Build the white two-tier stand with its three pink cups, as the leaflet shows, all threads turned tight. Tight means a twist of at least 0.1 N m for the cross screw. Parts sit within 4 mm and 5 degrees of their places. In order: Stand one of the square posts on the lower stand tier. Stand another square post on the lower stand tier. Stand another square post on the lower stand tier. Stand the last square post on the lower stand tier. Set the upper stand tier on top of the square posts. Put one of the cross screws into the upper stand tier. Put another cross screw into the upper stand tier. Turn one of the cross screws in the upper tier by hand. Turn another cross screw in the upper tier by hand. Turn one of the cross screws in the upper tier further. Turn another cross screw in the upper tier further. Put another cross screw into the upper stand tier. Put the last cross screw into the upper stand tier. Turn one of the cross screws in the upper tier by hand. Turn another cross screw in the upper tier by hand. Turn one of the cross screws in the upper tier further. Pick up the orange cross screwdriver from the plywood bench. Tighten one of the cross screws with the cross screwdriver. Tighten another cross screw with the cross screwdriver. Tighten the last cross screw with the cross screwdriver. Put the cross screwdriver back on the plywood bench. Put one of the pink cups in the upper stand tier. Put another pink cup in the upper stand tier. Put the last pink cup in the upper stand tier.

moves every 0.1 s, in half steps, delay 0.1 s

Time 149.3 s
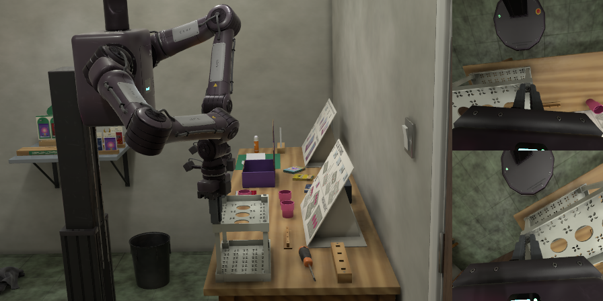C513 R485646665500600500549500587009e450565603 L489646724500600501527499596009e496510759

R497500503500500500500
hold
R497496503500482500500 L497498503500482500500
R497494503500436500500e526460495 L497498503500436500500
R497496503500398500500e541432495 L497498503500398500500e519536550
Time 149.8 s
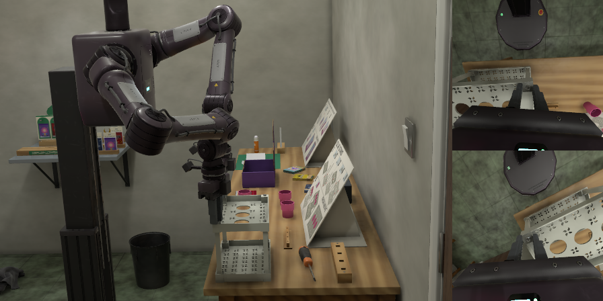C513 R485646665500600500538500592021e450565603 L489646724499600500515500599021e496510760

R501496501499384499500e538434497 L499498501499384499500e527576589
R500498503500382500500 L500498503500382500500e524604606
R498498504500382500500 L501500507500382500500e509590575
R496498501500382500500e508488503 L498500504501382499500
R496498498500382500500 L496498498501384499500
